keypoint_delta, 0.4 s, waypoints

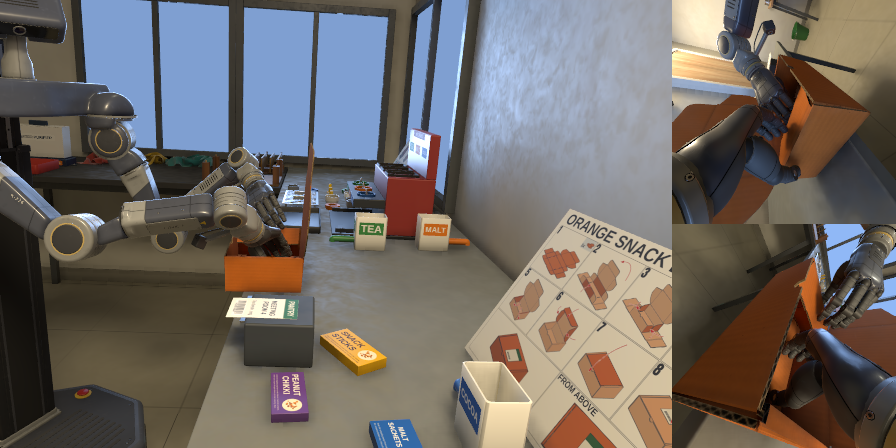R -118 407 1076, 50 86 9, -9 -5 99, 62, tips 11 11 124, 20 86 125, 4 88 125, -13 89 122, -27 91 109. L -140 345 1220, 61 78 -15, 4 16 99, 57, tips 15 -10 124, 21 -81 125, 4 -82 125, -12 -83 122, -27 -83 111. Base. Camera 1204, 1 25 97, 100 -6 0

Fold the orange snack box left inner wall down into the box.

R501507498498502494497502506t504496500i501501500m500500500r500500500l500500500 L496528482503489526514508546t500494500i500502500m500508500r500508500l499494498 B500500500
